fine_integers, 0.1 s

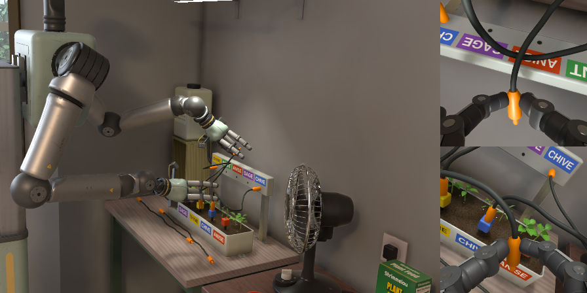R 483 -160 192, 92 14 -38, 32 -82 48, 7, tips 0 -13 144, 23 78 145, 0 12 145, -23 77 145. L 700 -29 305, 65 -20 -73, 4 97 -23, 7, tips 0 14 143, 23 -81 144, 0 -11 144, -23 -78 145. Base. Camera -318 -1597 751, 51 83 -22, 86 -51 5
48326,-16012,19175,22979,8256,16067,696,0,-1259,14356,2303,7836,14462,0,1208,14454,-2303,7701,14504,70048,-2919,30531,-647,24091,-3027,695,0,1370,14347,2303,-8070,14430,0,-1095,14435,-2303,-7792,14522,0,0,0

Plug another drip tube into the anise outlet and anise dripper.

50164,-16504,19160,22908,6812,17283,0,0,1462,12685,2303,7802,14476,0,-2710,11731,-2303,7712,14496,69615,-4333,29252,224,25442,-3783,0,0,-1341,12779,2303,-8062,14436,0,2755,11860,-2303,-7784,14528,-1,-1,0
